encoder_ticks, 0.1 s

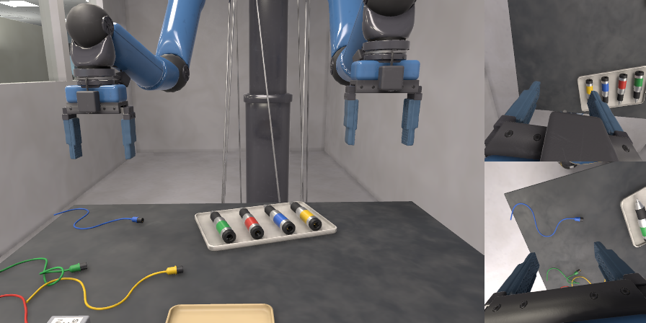R joints 8 26 86 0 -111 -11, 575 -289 1016, 0 0 -100, -5 100 0, 93. L joints -1 29 86 0 -115 2, 597 208 1051, 2 0 -100, 3 -100 0, 83. Torso joints 806. Camera 1213 42 1158, -97 -10 -24, -10 99 -1
2144,2340,3023,2048,784,1919,93,2039,2383,3027,2050,745,2076,83,806

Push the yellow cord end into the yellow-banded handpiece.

2111,2378,2955,2052,824,1805,54,1988,2328,3099,2060,754,2194,43,806
